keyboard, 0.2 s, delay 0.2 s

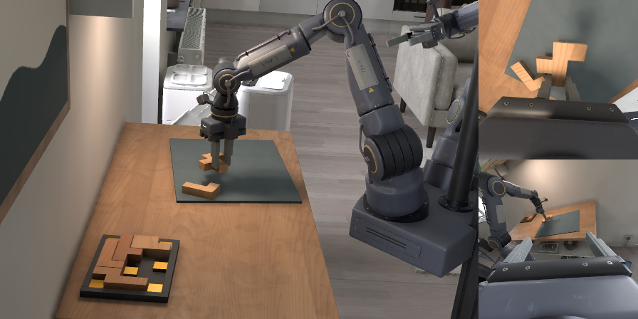R 521 466 2117, -87 27 -40, -33 28 90, 110. L 3 714 1693, 0 100 0, 81 0 59, 26. Base. Camera 1597, 3 38 92, 100 -7 0

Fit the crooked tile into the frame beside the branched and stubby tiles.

L> a13 f1 s45 e4 x12
